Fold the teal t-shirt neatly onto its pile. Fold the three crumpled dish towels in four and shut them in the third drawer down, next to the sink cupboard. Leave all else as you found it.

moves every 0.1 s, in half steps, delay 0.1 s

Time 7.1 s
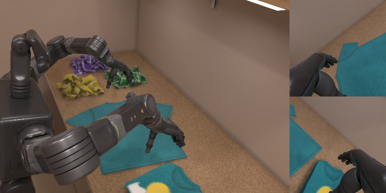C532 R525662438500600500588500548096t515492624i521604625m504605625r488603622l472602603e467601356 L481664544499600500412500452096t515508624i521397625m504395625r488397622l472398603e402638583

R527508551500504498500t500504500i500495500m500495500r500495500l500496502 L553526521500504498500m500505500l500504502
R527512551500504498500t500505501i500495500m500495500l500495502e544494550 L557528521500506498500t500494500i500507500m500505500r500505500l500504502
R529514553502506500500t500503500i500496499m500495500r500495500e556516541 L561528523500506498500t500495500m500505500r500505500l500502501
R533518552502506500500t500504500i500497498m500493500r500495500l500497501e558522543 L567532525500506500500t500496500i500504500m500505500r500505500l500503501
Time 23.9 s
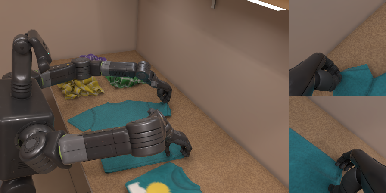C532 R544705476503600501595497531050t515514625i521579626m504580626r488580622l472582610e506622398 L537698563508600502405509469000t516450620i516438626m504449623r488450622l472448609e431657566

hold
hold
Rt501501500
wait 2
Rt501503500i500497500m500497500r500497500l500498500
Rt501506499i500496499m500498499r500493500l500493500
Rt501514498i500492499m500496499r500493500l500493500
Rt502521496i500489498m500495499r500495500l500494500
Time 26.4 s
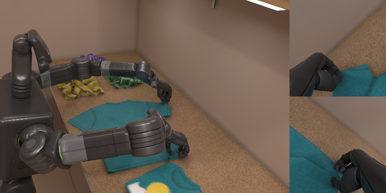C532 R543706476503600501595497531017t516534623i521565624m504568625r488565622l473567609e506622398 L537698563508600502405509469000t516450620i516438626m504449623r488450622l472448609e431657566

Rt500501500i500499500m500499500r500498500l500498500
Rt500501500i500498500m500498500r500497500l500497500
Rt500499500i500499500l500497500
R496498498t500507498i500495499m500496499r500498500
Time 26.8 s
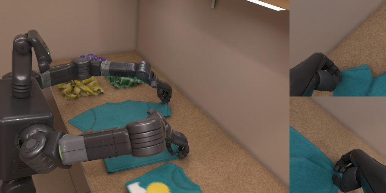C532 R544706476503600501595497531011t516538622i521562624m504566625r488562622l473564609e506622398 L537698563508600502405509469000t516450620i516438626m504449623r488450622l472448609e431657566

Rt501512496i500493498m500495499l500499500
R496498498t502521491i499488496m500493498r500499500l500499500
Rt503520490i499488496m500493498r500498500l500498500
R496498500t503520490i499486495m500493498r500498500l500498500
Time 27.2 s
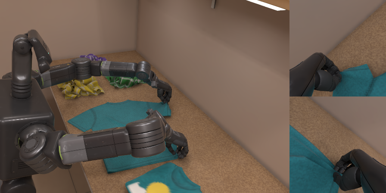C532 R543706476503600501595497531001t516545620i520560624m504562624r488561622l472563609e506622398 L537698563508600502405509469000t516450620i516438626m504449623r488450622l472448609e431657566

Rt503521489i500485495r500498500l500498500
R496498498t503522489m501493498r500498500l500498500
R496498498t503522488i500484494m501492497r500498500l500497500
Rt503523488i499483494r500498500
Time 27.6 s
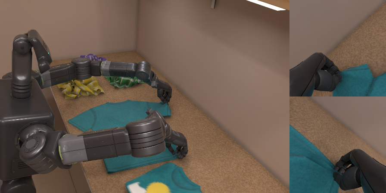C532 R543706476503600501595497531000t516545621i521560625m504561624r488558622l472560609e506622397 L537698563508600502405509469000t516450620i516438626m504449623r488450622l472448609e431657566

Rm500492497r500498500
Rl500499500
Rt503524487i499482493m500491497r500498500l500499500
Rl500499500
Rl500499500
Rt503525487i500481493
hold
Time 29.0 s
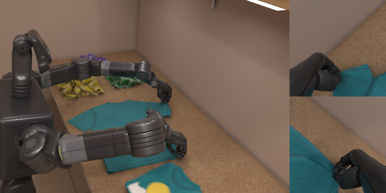C532 R543705476503600501595496531000t516545622i521559626m504559625r488553622l473555609e506621397 L537698563508600502405509469000t516450620i516438626m504449623r488450622l472448609e431657566

R496488498502500496500
R496482498502500496500t503527485i499480491m501490496l500499500
R496476500502500496500
R496478500502500494500
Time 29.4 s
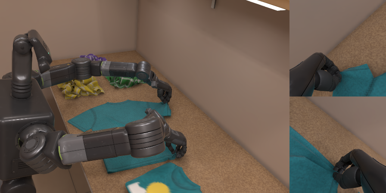C532 R542704476505600502595494531000t516545622i521559626m504559625r488553622l473555609e505621396 L537698563508600502405509469000t516450620i516438626m504449623r488450622l472448609e431657566

R496482500
hold
R498494500
hold
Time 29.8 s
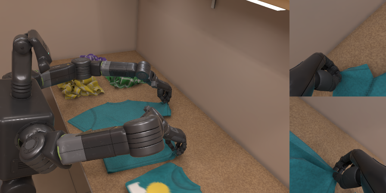C532 R542700476508600502595492531000t517545622i522559626m504559625r488553622l473554609e505619396 L537698563508600502405509469000t516450620i516438626m504449623r488450622l472448609e431657566

hold
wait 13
R498494498502500496500 L492480500502500496500
R498492498502500494500 L486464499504500494500
R496490498502500492500 L480458497504500492500
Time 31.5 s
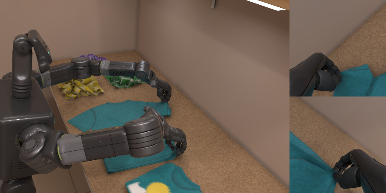C532 R542700476509600503595491531000t517545622i522559626m504559625r488553622l473554609e504619395 L537697563509600503405510469000t516450620i516438626m504449624r488450622l472448609e431657567

R496490500504500492500 L478460495502500492500e477484519
R496492498504500492500r500499500 L476462495502500490500
R496494498502500492500 L474466495504500490500
R496494498502500492500 L468472494504500490500
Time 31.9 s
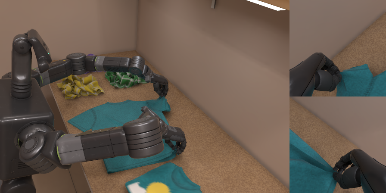C532 R542698475516599505594484531000t517545622i522559626m504559625r488552622l473554609e504619394 L532687562517598505406518470000t516450620i516438626m504449624r488450622l472448609e425653571

R496492498504500492500 L463474490504500490500
R496494498504500490500 L455478486503500488500
R494496496503500488500 L447480483503500488500
R492496496503500488500 L439484481503500488500
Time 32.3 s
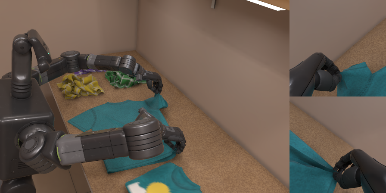C532 R542698475523597507592476530000t517545622i522559626m504559626r488552622l473554609e504619393 L524682560526596508409527470000t516450620i516438626m504449624r488450622l472448609e417653577

R492496496504500490500 L437486479503500488500e445502527
R492496496504500490500m500489495 L435492479503500488500
R490496496503500488500 L437496477505500488500
R490498496503500488500 L437506477503500488500
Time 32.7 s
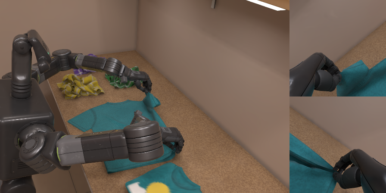C532 R541697475531595510590468530000t517545622i522559626m504559626r488552622l473554609e505621393 L511680556535593511412537471000t516450620i516438626m504449624r488450622l472448609e405655583

R490500494503502488500 L437514479503500488500
R488500495503502488500 L439522481504502490500
R488500495505500488500 L443526481504502490500
R490502494503500488500 L447526483504500490500i504524490e458516506
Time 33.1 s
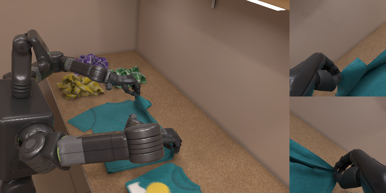C532 R539697474539591512587459528000t517545622i522559626m504559626r488552622l473554609e505623393 L498684552544589514415546473000t516450620i516438626m504449624r488450622l472448609e394659586

R490506494504500490500 L453528484504500492500
R488506497504500490500i498479491 L457528486502500494500t501479488i499525490l500501500
R490504494504500490500 L461528486502500494500t502485491i491516493m500502499
R490506496502500492500 L465528488502500494500t502492496i495505498
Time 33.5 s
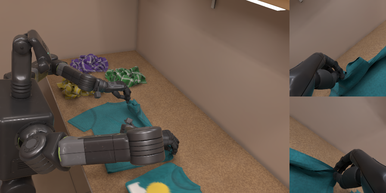C532 R537698473547587515583451527000t515545622i519559626m504559626r488552622l473554609e507625394 L488690549549586516419552473000t517437614i524455621m504453622r488450622l472448609e385664587

R490508496502500492500 L469530487502500496500i496506497r500501500
R490508496504500492500 L471532489502500496500i498509496m501503499l500501500
R490510494504500492500 L474532491502500496500t505492495i498511495r500501500
R490510494502500494500 L478528491502500496500r500498500l500498500
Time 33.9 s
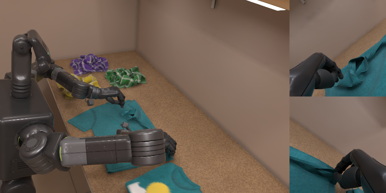C532 R535700473552584517580446526000t515545622i517559626m504559626r488552622l473554609e508628395 L482697547552583517421555474000t514436615i522452622m504452622r488451622l472449609e379668586

L488516495m500504498
L496504498t503497498i497507497m500503499
Lt501504503i499503498m499500500
Lt500512507i500499499m500497501
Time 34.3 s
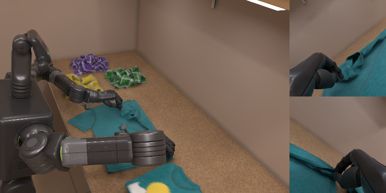C532 R534701472553583517579444526000t515545622i517559626m504559626r488552622l473554609e508630396 L480700546554582518422557474000t514437615i522453623m504453622r488449622l472447609e377671586

Lt500519510i501495500m500495502
R498498498 Lm500495502
Lt499519509i501495501
Lt498519508
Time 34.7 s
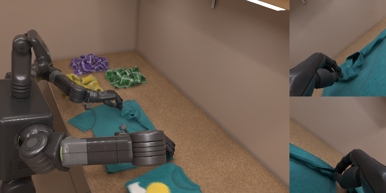C532 R534701472553583517579444526000t515545622i517559626m504559626r488552622l473554609e508630396 L480700546554583518421556474000t514438617i523450622m504451623r488449622l472447609e377671586

Rt505526486i502479492 L498496498i502498500m499496501
R498498498498500504500t503518492i502484495m501492497r500502500l500501500 L498490498498500504500t497521507i501496502m499495502r500499500l500499500
R496500498496500510500t501501499i503493498m500497499r500505500l500505500 L498482496498500508500i501495502m499494502r500497500l500497500
R496500496497500512500t500491502i502499499m500500499r500507500l500506500 L498480496496500508500t497525506i502491502m499490502r500493500l501494500
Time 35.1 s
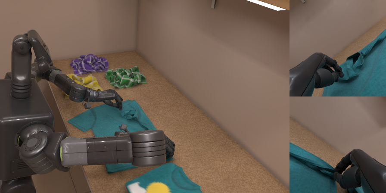C532 R534701472551584516580446526000t515545622i518559626m504558626r488553622l473555609e508629396 L480699546552584517420555474000t514440619i524449622m503451623r488448622l472446609e377670586

R498500496497500512500t500490502i502500499m500501499l500506500 L500480496496500510500t497523506i502493502m499491502r500495500l500495500
R498500496497500512500t500487502i502504500m500504500r500506500l500506500 L500478496497500512500t496527506i503489502m500488502r500496500l500494500
R498500498495500514500t500493501m500503501r500503500l500504500 L500476496497500512500t496520505i502494502m499494501r500497500l500497500
R498498498495500516500t500494500i500506500m500505500r500506500l500506500 L502476496495500514500t499512501i500494501m500494500r500493500l500494500
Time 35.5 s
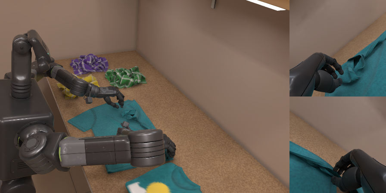C532 R533702472543589514585455528013t515532625i521560625m504561625r488561622l473563609e507628394 L479695545545588515416547473008t511463624i526440624m503440625r488442622l473439609e379666587

R498496498495500518500t500499500i499503500m500503500r500503500l500503500 L502474496495500516500t501505500i499498500m501497500r500495500l500496500
R500496498495500518500t500498500i499503500m500504500r500504500l500503500 L504474494495500516500t502507500i497494500m501494500r500493500l500493500
R502496500495500518500t500498500i500502500l500502500 L506474494495500516500t502502500i499498500m501498500r500498500l500498500
R502496500495500518500r500502500l500502500 L508474494495500516500t502506500i498494501m500494501r500494500l500494500
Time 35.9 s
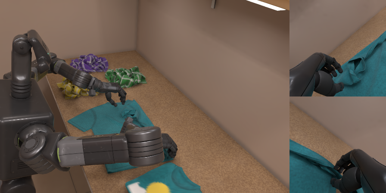C532 R533702471532594510590466529020t515529625i521564625m504564625r488565622l473567609e506624392 L480691544536593511412537471020t512471625i525436625m503435625r488436622l473434609e384662587

R502496500495500518500t500498500i500502500m500501500r500502500l500502500 L508474494495500514500t502503500i498497501m500497501r500497500l500497500
R502496500493500518500m500501500r500501500 L508474494495500514500t501507500i498493500m500493500r500493500l500492500
R502496500493500518500t500498500m500501500r500501500 L508476494497500516500t501502500i499499500m501499500r500498500l500498500e530472497
R502496500495500516500t500499500m500501500l500501500 L510478492497500514500t501506500i499494500m501494500r500494500l500494500
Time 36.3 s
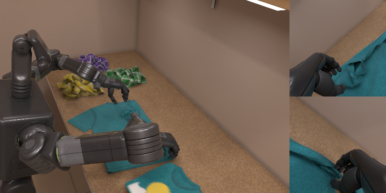C532 R533702471518598506593481530024t515527625i521567625m504566625r488567622l473569609e505621391 L481686543524597508408526470032t514476625i523430626m503430625r488430622l473428609e390657587

R502496500497500514500t500499500i500501500m500501500r500501500 L510482492497500512500t501502500i499498500m500498500r500498500l500498500
R502496500497500514500l500501500 L510484494497500512500t501506500i499494500m500494500r500493500l500494500
R502496502497500512500t500499500i500501500m500501500r500501500l500501500 L510484496496500510500t500501500i499499500m500499500r500498500l500499500
R500496500496500510500 L508484496496500510500t500506500i500495500m500495500r500494500l500495500
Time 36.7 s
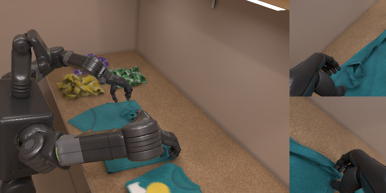C532 R533702471507600502595493531026t515526625i521568625m504568625r488568622l473570609e504619392 L483682541514599505406515469041t515481625i521425626m504425625r488425622l473422610e396653585

R500494500496500508500 L506486496496500508500i500496500m500496500
R500494500498500506500 L504492496498500504500r500497500
hold
L498498500
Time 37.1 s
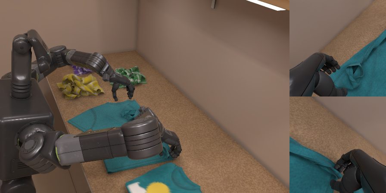C532 R534702472500600500595500531028t515526625i521568625m504568625r488569622l472571609e503618392 L485680540508600503405508469052t515487625i521420626m504420625r488419622l473418610e400651584

hold
hold
L502498500
R500488500 L516500499498500504500
R500478500 L534502500496500510500
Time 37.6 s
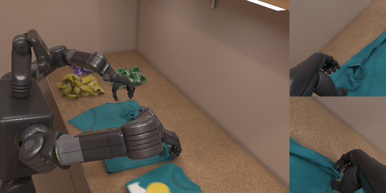C532 R534701472500600500595500531028t515526625i521568625m504568625r488569622l472571609e503618392 L486680541508600503405508469052t515487625i521420626m504420625r488419622l473418610e400651584

R502472502 L544504502497500512500
R502472502t500498500i500502500m500502500r500502500l500502500 L546508504497500512500
R502470504498500504500 L546512504495500514500
R504468506496500508500t500498500i500502500m500502500l500502500 L544518502495500516500
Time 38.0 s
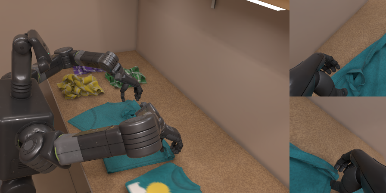C532 R534696472499600500595501531030t515525625i521569625m504569625r488570622l472572609e502616392 L495682541498600499405498469052t515487625i521420626m504420625r488419622l473418610e409651581

R504468510496500510500t500496500i500504500m500504500r500504500l500504500e500498506 L538524500495500518500
R503470514497500512500t500498500i500502500m500502500r500502500l500502500e506510506 L530528501495500518500
R501474516497500514500t500494500i500505500m500505500r500505500l500505500e507508512 L518532501495500514500
R499474518497500512500t500498500i500502500m500502500r500502500l500502500e503498520 L508534500496500510500
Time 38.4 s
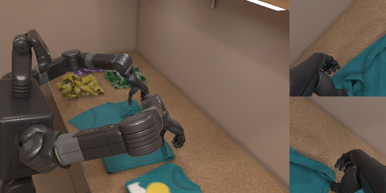C532 R535690474491600497595510530036t515522625i521573625m504573625r488573622l472575609e502615393 L503688541484599495406483470052t515487625i521420626m504420625r488419622l473418610e419651576

R497478520496500510500t500494500i500505500m500505500r500505500l500505500e503496524 L498534500e504510498
R497482520496500508500t500498500i500502500m500502500r500502500l500502500 L494536498
R497488518496500508500t501495500i500505500m500505500r500505500l500505500 L492538496500500500500
R497490516498500508500 L490536494
